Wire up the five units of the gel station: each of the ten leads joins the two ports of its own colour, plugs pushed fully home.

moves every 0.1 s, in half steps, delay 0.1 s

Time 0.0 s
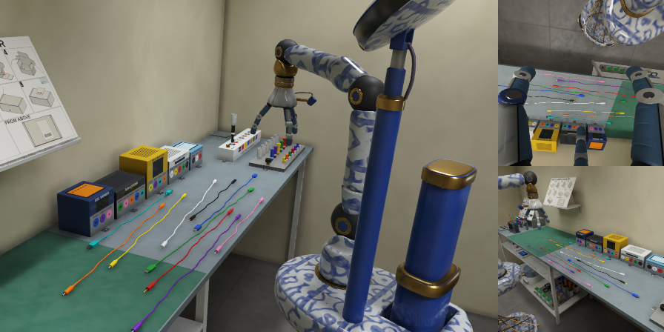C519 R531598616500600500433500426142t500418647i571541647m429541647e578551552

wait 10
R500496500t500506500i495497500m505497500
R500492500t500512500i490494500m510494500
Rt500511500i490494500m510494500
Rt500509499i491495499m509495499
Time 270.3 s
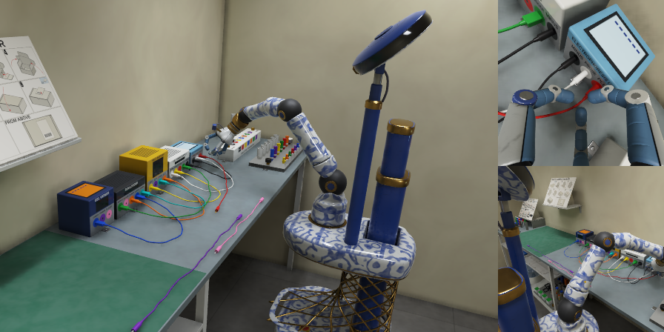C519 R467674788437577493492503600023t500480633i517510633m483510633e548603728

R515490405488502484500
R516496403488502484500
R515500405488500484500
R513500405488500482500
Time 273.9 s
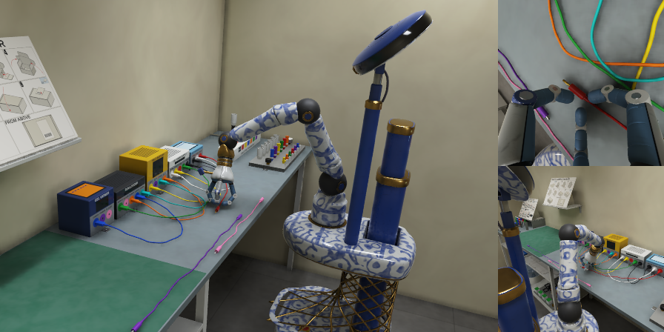C519 R484688673493590456515544589024t500480633i517510633m483510633e560595689

R500512500
hold
hold
Rt500503500i498499500m502499500
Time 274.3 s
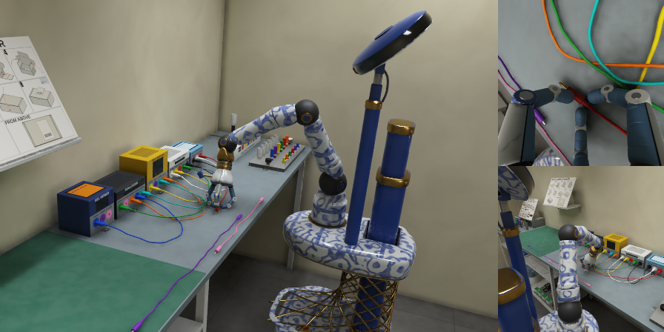C519 R484691672493590456516544588023t500480633i517509632m483509632e559596688

Rt500506500i496498500m504498500
Ri496498501
Rt500504500i496498500m504498500
Rt500503500i496498500m504498500
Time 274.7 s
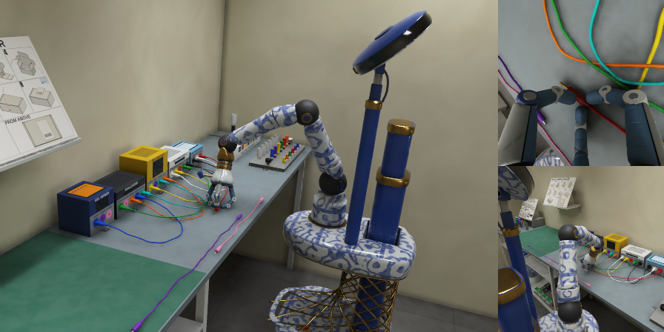C519 R484691672493590456515544588016t500485632i514508632m486508632e560595688

Rt500503501i496498500m504498500
Ri496498500m504498500
Rt500503501
Rt500498501i499499499m501499499
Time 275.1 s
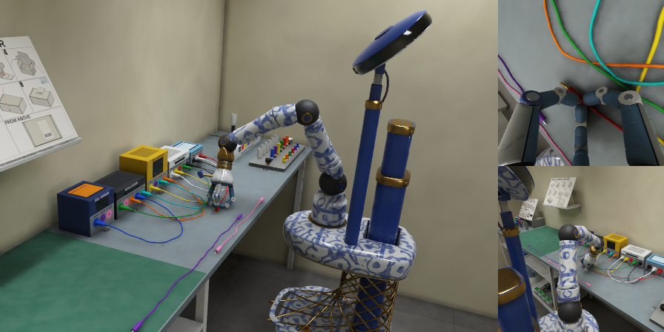C519 R484690672493590456515544588008t500488631i511506633m490506633e560595689

Rt500499500i496498497m504498497
hold
R498498500t500501500
R500490500
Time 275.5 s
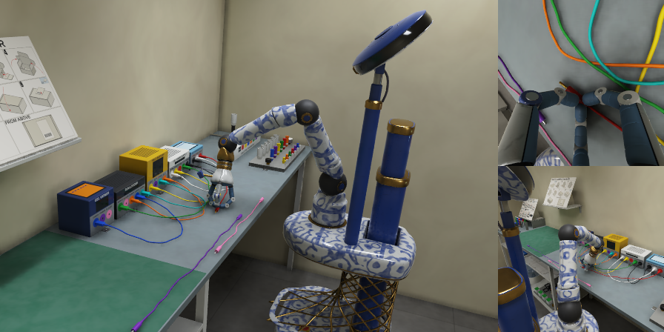C519 R484691672493590456516544588007t500488630i510505633m490505633e560595689

R500484500
R500482500
R500480500
R500478500
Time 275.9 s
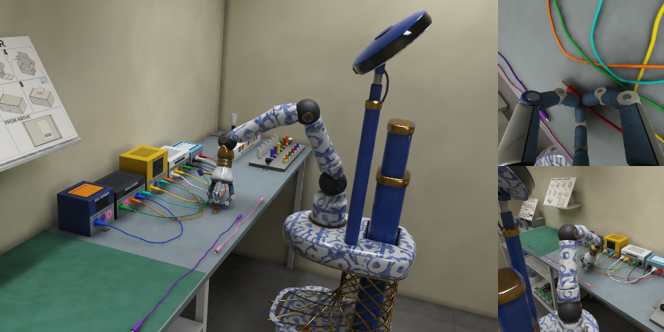C519 R484688672493590457515544588006t500489630i510505632m491505632e561595689

R500478500
R500480500
R500488500
R500494500
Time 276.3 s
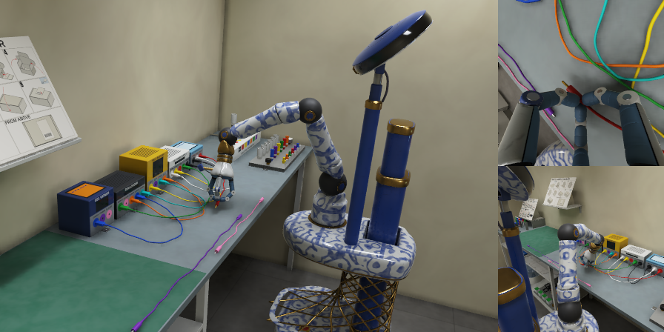C519 R484684672493590457516544588006t500489630i510505632m491505632e563594690

hold
hold
Ri496499498
hold
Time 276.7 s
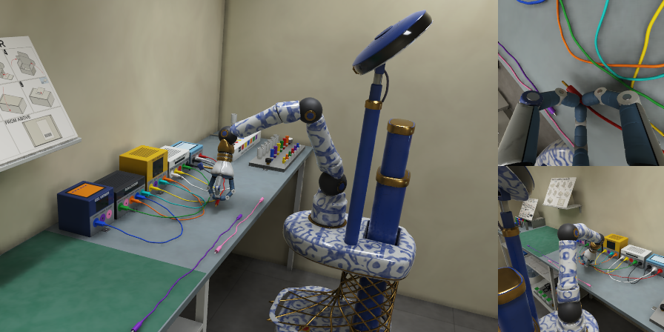C519 R484683672493590456516544588006t500489630i510505632m491505632e563594690

R500498500
R500484502502510498500
R497470506506522497500
R491464523510534497500
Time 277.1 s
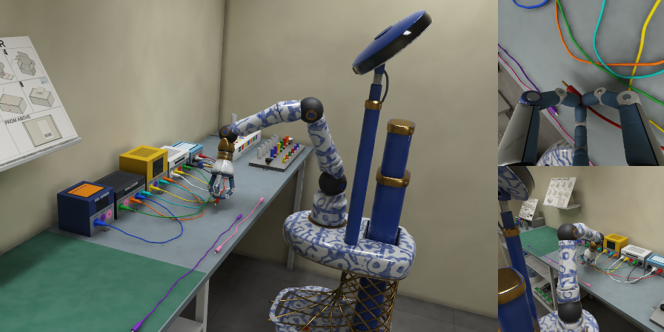C519 R484681673492590457519543588005t500489630i509505632m491505632e564593690

R483466544511542495500
R479474558510544497500
R477486562510546499500
R474492563508546499500
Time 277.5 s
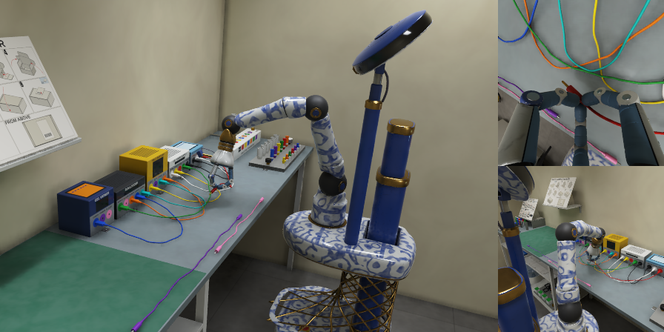C519 R480674683482594469549535580005t500489630i509505632m491505632e568591691

R472496563506546501500
R474500565506546503500
R474500565505546505500
R474500565505546507500e493506487
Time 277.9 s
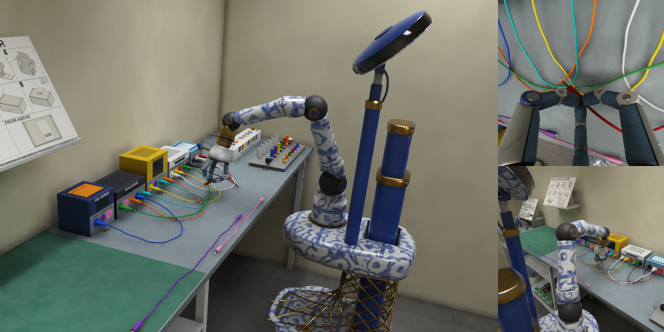C519 R475673696474594480571533562005t500489630i509505632m491505632e567591691

R474500563503546508500
R474500563503546510500
R474502565501546510500
R474502565499546512500
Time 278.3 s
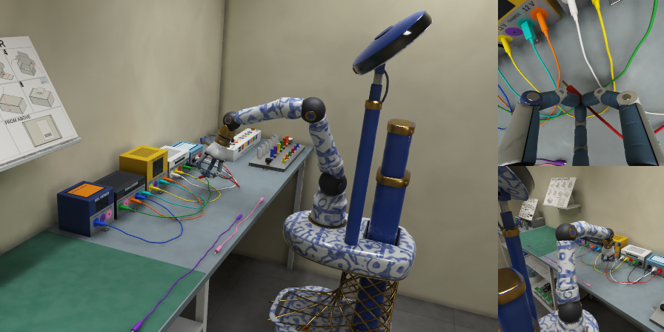C519 R468673713462592495588538530005t500489630i509505632m491505632e565593689

R474502565498544514500
R474502565498544516500
R474504565498544518500
R474510563496544520500
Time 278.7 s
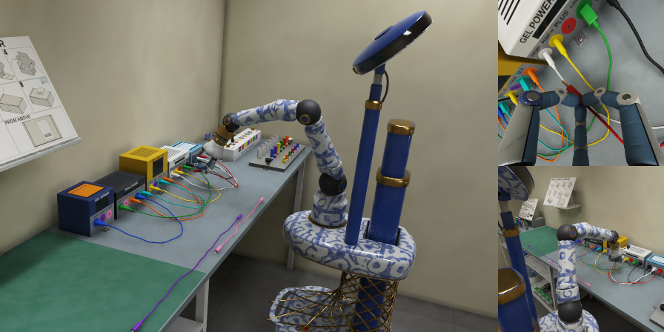C519 R462674728453588508588547498005t500489630i509505632m491505632e561595687

R475518561494540519500
R470526549496528514500
R468530532499516508500
R474524517500508504500
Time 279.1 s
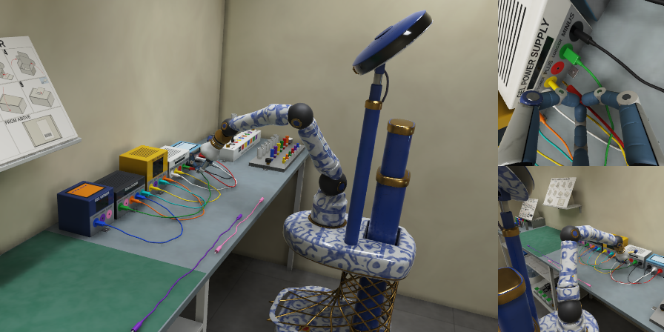C519 R456677740446583517579556476005t500489630i509505632m491505632e554599687

R485516508
R492508503500500502500
R496504500m504498498
R498502500
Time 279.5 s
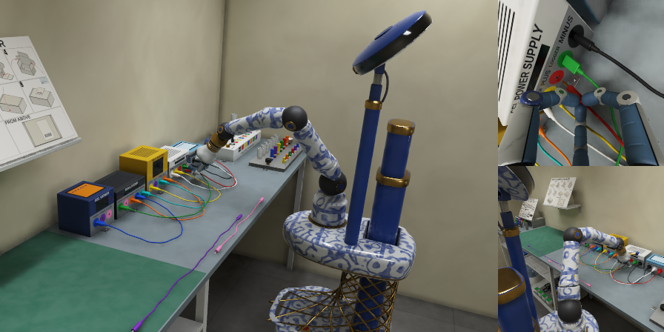C519 R452681742445582519577558473005t500489630i509505632m491505632e550602688

Ri496499498
hold
hold
Rt500501500
hold
